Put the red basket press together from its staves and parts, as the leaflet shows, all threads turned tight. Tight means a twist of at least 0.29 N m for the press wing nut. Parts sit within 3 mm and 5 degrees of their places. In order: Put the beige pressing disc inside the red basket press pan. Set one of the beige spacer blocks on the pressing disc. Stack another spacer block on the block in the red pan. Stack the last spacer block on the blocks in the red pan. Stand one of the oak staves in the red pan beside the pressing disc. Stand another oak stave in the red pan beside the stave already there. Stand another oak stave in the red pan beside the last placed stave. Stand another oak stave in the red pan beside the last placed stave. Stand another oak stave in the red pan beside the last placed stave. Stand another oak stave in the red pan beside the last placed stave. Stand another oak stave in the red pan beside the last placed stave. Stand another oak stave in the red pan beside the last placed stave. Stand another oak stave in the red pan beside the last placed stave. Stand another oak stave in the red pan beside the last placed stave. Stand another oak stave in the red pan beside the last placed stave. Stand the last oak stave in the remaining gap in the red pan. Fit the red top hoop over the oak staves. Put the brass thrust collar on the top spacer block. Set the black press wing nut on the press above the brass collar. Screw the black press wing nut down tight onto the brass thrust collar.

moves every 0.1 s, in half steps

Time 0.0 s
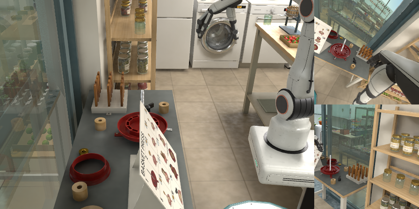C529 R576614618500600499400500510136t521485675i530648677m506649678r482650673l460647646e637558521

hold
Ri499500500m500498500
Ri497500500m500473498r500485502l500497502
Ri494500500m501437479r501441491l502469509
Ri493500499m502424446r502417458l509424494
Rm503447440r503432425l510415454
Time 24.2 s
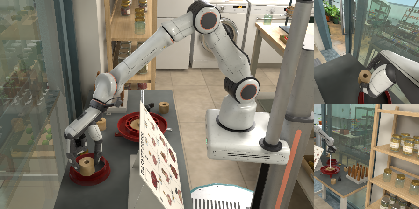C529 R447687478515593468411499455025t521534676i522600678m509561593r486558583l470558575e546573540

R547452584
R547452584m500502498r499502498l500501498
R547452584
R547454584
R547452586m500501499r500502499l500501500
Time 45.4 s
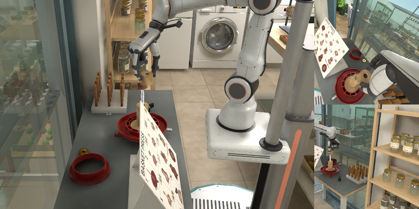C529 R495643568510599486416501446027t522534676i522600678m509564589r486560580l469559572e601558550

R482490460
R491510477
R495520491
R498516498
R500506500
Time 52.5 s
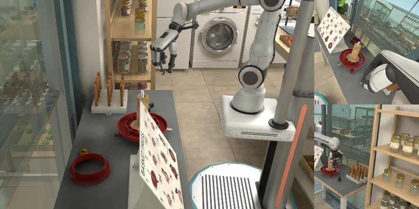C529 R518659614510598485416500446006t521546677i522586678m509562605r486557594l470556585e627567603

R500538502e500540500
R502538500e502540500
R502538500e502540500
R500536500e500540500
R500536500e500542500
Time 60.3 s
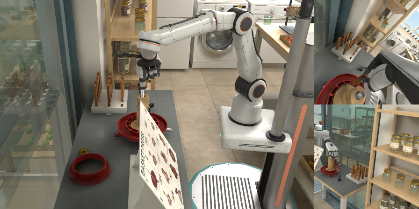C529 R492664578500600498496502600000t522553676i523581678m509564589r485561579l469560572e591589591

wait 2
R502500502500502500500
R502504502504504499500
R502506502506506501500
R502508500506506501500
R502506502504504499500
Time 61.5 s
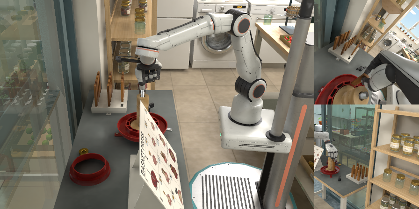C529 R492668578500600503500497600000t522553676i523581678m509564589r485561579l469560572e588591589

R503506504496500501500
R503506504492500501500
R501508506488500502500
R501508506486500500500
R503508506486500500500
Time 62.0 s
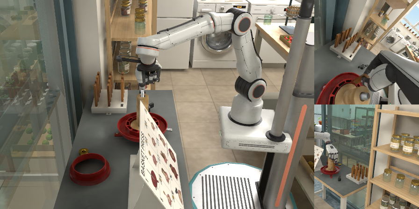C529 R492671578500600495500505600000t522553676i523581678m509564589r485561579l469560572e590590591

R503506506486500500500
R503506506486500500500
R501508506488500502500
R503506504490500501500
hold
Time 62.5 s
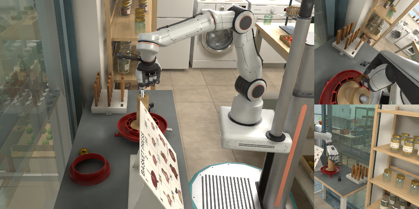C529 R492673578500599483500517599000t522552676i524580678m509564589r485561579l469560572e592589594

hold
R500500502
hold
Rt502509498i500492497
Rt502506499i500494498
R502500502t501502499i501498499
R503500504t500500499i501501500
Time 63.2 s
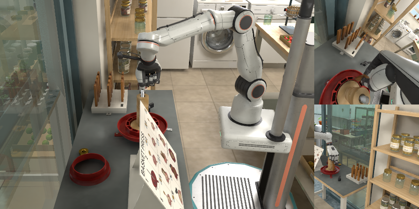C529 R492673578500599483500517599000t522551676i523580677m510564589r485561579l469560572e592589594

Rt500499499i500502500
Rt500499500i500502500
Rt500498500i500503500
R502494502i500502500
R502476502t500498500i499502500m500500503r500499502l500499502
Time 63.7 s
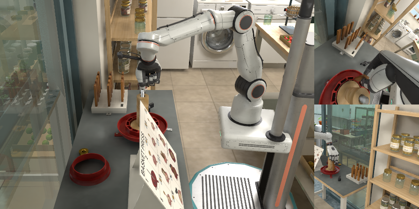C529 R492673579500599483500517599004t522549676i524584677m510564589r485561579l469560572e592589594

R502456502500498500500i499502501m500496506r500500505l501497507
R502446502500494500500t500498501i499502501m499500507r500498505l501498505
R502442502500488500500t499499501m500497507r500497509l501498507
R500426502502478500500m499500510l501499506
R500410502502470500500r500501505l501499505
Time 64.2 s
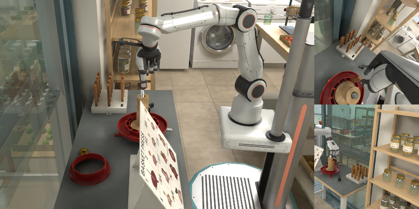C529 R492656579502599484487516598005t521547677i523587678m509561602r486557591l469556583e595587595

R499402504502464500500r500500503
R496408511502464502500m500501502l501500501
R489422524502464502500r500499502
R482440539504462501500i499500500
R471460553502462502500l500500501
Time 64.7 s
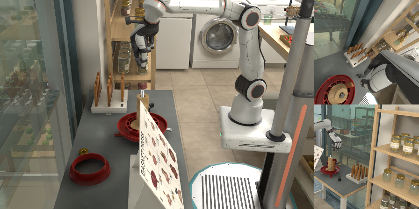C529 R488635585507599488454514588006t521547677i522586678m509562605r486557593l470556584e600586598

R465478566503462504500
R461494577503464504500
R458504583501464504500
R454508586501464504500
R454512586503464506500
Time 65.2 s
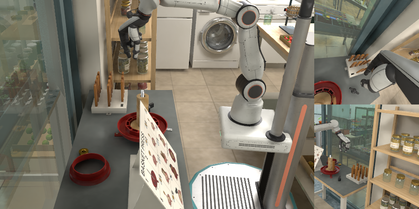C529 R476635606510599492426513566006t521547677i522586678m509562605r486557594l469556585e599586603

R459520579503464506500
R464528570501464506500
R467538564501464506500t500499500
R472546557501464506500
R477558546501464506500
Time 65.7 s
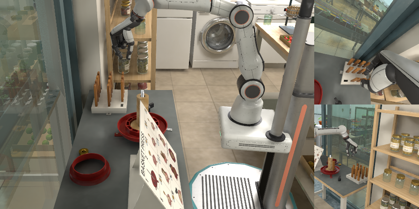C529 R467645623510599497407510536007t521546677i522586678m509562605r486557594l469556585e596587608

R482566539501464506500
R488576528499464506500
R493582521499466506500
R496584513499470504500
R499576504499474504500
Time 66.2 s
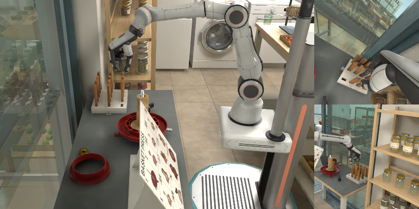C529 R463665629507600500400507504007t521546677i522586678m509562605r486557594l469556585e593588611

R502558500499482504500
R504538499498488502500
R504520499
hold
hold
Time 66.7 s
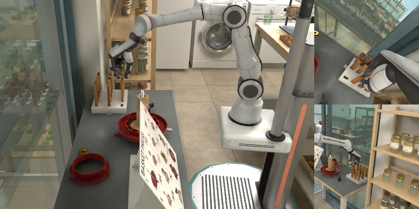C529 R463673629506600500400506496007t521546677i522586678m509562605r486557594l469556585e591588613

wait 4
R502500498
hold
hold
hold
R504514501
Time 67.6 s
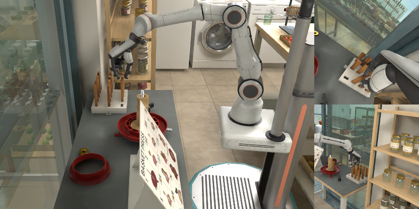C529 R463673629506600500400506496007t521546677i522586678m509562605r486557594l469556585e591588613

R502532502t500504500i500496500
R502538502t500506500i501494500
R502532500t500506500i501494500
R502516500t500506500i501494500
R502502500t500502499i500498499
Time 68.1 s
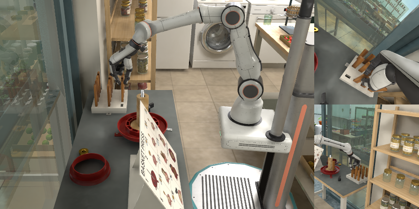C529 R463681629506600500400506496000t521551677i523581679m509562605r486557594l469556585e590589613

Rt501505498i501494498m500500499r500500499l501500499
Rt501509497i501491497m500499495r500500496l501500496
Rt501510497i502490497
R502494500m500500495r500500496l501501496
R502476500t501511497i502490497m500500495r500500496l501501496
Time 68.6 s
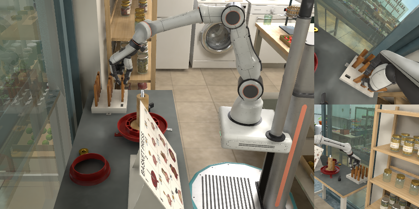C529 R463681629506600500400506496000t521552677i523580678m509561600r486557590l470556581e590589613

R502456502r500501496
R502444502500504502500m500500496r500501496l500501497
R504444499500510500500m500500496r500501496l500501497
R502432500500520500500
R502418500500528502500i501489496m500500496r500501496l500501497
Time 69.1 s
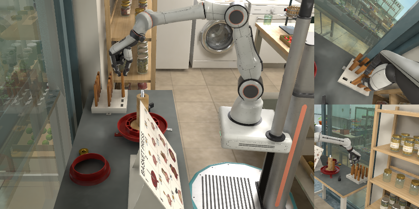C529 R463667629505600499400505505000t521553676i523580679m509562594r486558583l470558575e594587612

R507418491500532502500
R511428478502534502500m500501497r499501497l500501498
R516450459502534502500
R521472440502534502500t502510497m500502498r499502499
R527494423502536500500
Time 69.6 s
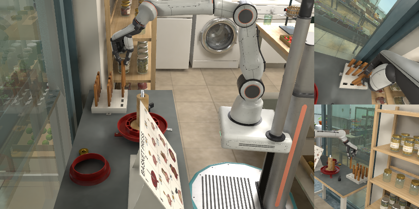C529 R466651621502600498407503536000t521553676i523580678m509563590r486559580l469559573e601585607

R531510412500536500500
R535518406500536500500
R535518406502536500500
R534520404502536500500
R534520404502536500500
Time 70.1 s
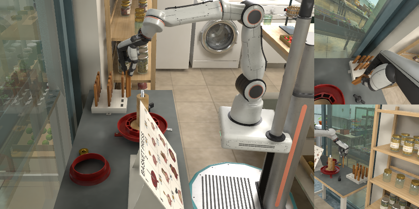C529 R475654596500600499425500566000t521553677i523580678m509564589r485560580l469559573e604585602

R531518410500532498500
R528518419500530498500
R524522434500524498500
R519528453499518496500
R512534474499510496500
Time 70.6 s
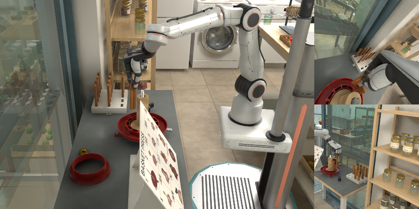C529 R481660577499600500445499584000t521553677i523580678m509564589r485560580l469559573e598586595

R506536489
R504522497
hold
hold
hold
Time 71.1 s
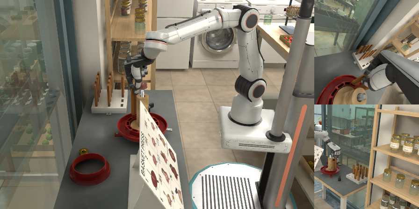C529 R482665575500600500446500584000t521553677i523580678m509564589r485560580l469559573e597587594

R503500504500502500500
hold
R502500502498502500500
R505500503498504500500
R507502505498506500500
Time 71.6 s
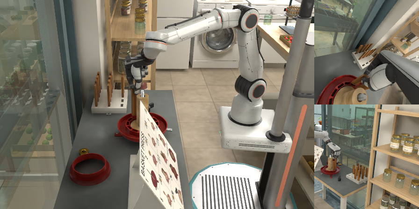C529 R482665575500600500448500586000t521553677i523580678m509564589r485560580l469559573e597587594

R509504505498508500500
R507506505498506498500
R505508503
R502508502
R502508502
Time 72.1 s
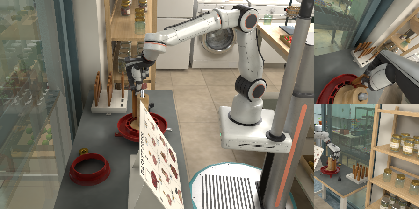C529 R483667576500600498451502587000t521553677i523580678m509564589r485560580l469559573e596587594

R502510502498500500500
R500510502496500499500
R501508504493500497500
R501508504491500495500
R501508504489500496500
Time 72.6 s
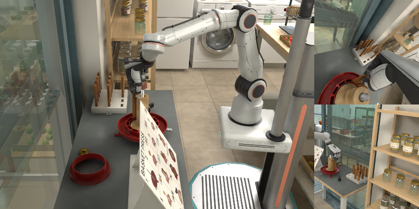C529 R483671576503600493452508587000t521552677i523580678m509564589r485560580l469559573e596587595

R501508504489500496500
R501508506489500496500
R501508504491500495500
R501506504491500497500
hold
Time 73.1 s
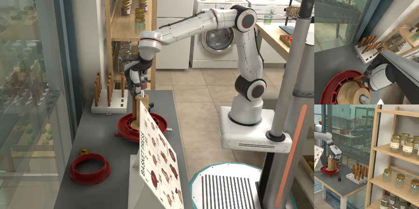C529 R483673576507599485452517586000t521552677i523579678m509564589r485560580l469559573e595588596

R502500502498500498500
R502500502
hold
Rt501508498i501493498
Rt500502499i500498499
Rt500499500i500501500
Rt500499500i500502500
Rt501499500i500502500
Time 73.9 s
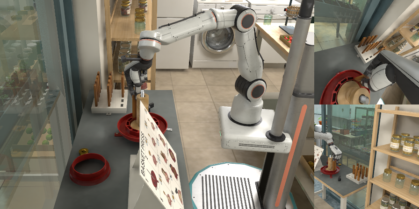C529 R483673576508598484452517586002t521549677i523581678m509564589r485560580l469559573e594588596

Rt500498500i499503500
R501498504t500495500i499506500m500500503r500499502l500499502
Rt500497500m500497506l501497504
Rm500498511r500498508l501498504
Rm500500507r500499506l501498508
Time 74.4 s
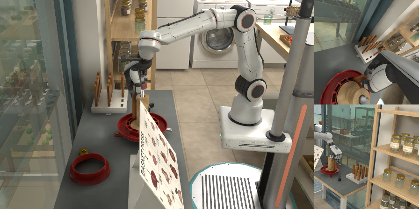C529 R483673576508598484452518586007t521546677i522587678m509562596r486559584l469557576e594588596

R502492502t500501500m500501506r500499504
R502474502r500500503l501499505
R502454502500498500500m500500503r500500503
R502446502500492502500m499500503r500500503l501500502
R502444502502486502500r500500503
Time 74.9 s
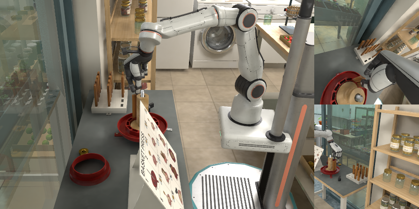C529 R483664576508599485449517584007t521546677i522587678m509562604r486558591l470555584e596587597

R503434504502480500500m500499502r500500503
R499432508502474500500r500499502
R495448523502472502500
R489474538503472504500
R483500559503470504500
